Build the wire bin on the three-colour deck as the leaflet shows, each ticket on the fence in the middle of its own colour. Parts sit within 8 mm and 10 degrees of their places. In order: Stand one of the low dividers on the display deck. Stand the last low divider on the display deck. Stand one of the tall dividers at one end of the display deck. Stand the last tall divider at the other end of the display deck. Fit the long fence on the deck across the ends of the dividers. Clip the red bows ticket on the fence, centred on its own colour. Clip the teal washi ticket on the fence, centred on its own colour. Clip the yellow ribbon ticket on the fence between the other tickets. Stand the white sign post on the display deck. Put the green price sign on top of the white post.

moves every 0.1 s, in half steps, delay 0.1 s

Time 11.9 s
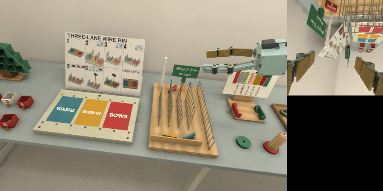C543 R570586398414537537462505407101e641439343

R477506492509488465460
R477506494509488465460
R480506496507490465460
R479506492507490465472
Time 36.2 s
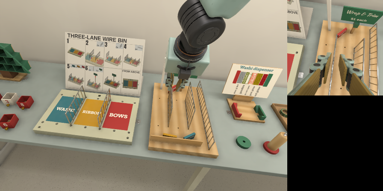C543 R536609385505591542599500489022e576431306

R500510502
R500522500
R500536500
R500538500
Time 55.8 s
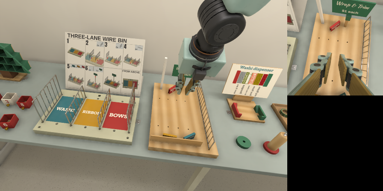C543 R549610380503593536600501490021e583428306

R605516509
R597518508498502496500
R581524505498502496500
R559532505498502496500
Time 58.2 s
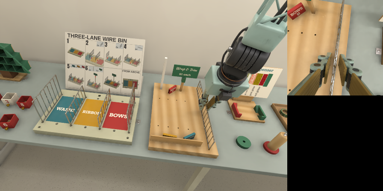C543 R578635383504595532599500489017e588440332

hold
hold
hold
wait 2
R500486500
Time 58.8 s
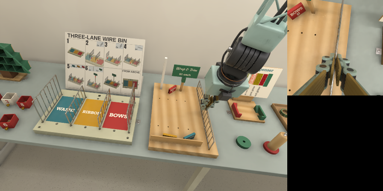C543 R578635383504595532599500489002e588441332

R500472500
R500456498
R500446500
R500442500
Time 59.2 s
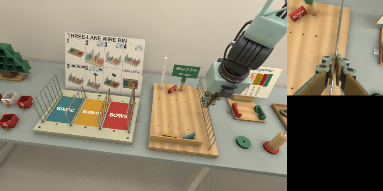C543 R577630383504595532599500489002e591437327

R500446502500498500500
R500448502
R500446500500498500500
R500446498500498500500
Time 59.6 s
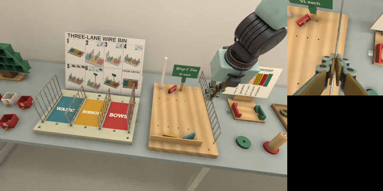C543 R578618383503595532600500490002e597429316

R500444500
R500440500500498500500
R500436500
R500424502500498500500
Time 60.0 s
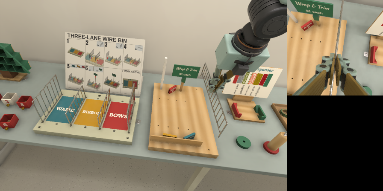C543 R578606383503595532600500492002e603422306

R500408500500496500500
R492400495500494500500
R477406488500490500500
R454432480502484500500
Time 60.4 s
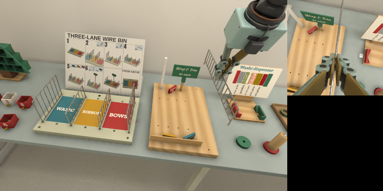C543 R577586382502595532600500495002e612415290

R429468466500478500500
R410500456500472500500
R404518452500470502500
R405522450498468504500
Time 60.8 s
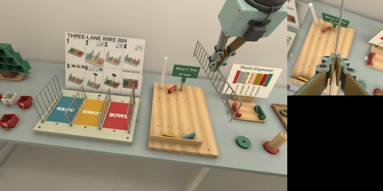C543 R563577376498594533599498510002e612413280

R405524450496468504500
R403526448496468502500
R401526448496468502500
R403524450496468504500
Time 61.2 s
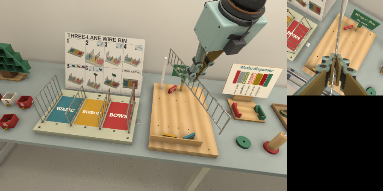C543 R543582365491594532595498532002e604414280

R403524450496468504500
R403524448496468504500
R403524448498468504500
R403524450498468504500
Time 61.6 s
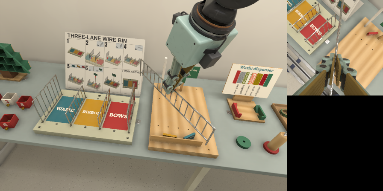C543 R522587354484595528585498553002e594417281

R403524448496468504500
R403526448496468502500
R404524452498468502500
R400526458498468504500
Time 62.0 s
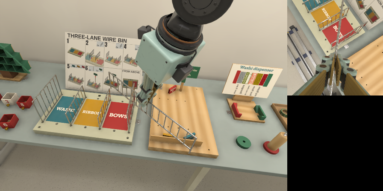C543 R501591343478595524570498571002e582421281

R397526469498468504500
R394528483496468504500
R393528497498468504500
R395528513498468504500
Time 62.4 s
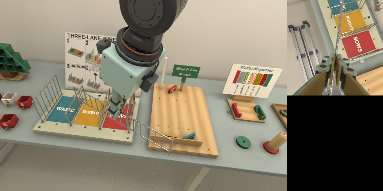C543 R479597336474595517552498586002e569427284

R398528529498470504500
R403526544501470506500
R408526556501468506500
R419532557501472506500
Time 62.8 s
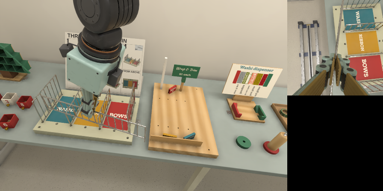C543 R457602341472595509530500595002e554438292

R436548552501478506500
R457562536503484506500
R481578518
R497578506502498504500
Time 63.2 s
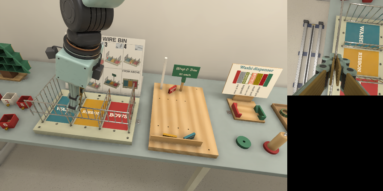C543 R443612351469595503512501599002e542451304

R502560502
R504534502
hold
hold
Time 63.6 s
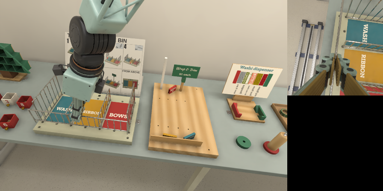C543 R442624352467594503511500599002e537457307

R502500500
hold
hold
R500514498
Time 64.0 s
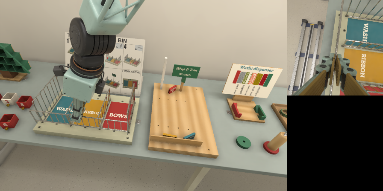C543 R442625352468595503511500599002e537457308

R500528498
R500532500
R500524500
R500520500
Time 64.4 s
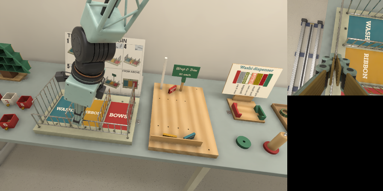C543 R442630352468595503511500599002e535460309

R500522500
R500520500
R500518500
hold
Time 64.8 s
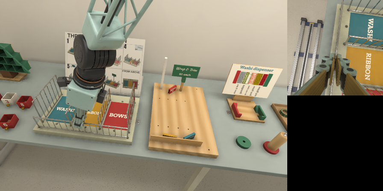C543 R442635352468595503511500599002e533463310

R500502500
hold
hold
R500502500500500500512
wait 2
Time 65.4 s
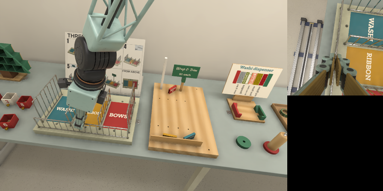C543 R442635352468595503511500599002e532463310

hold
hold
hold
hold
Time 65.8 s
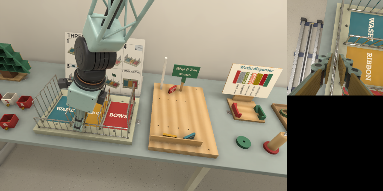C543 R442636352468595503511500599018e532463310

hold
R500486500500502500500
R502470500500506500500
R506444503502516502500
R511426507502524502500
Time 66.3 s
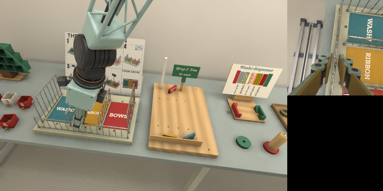C543 R442633352468595504513500599018e533461309

R523414514500530500500
R538418523500534500500
R549436532502536500500
R553452536502536500500
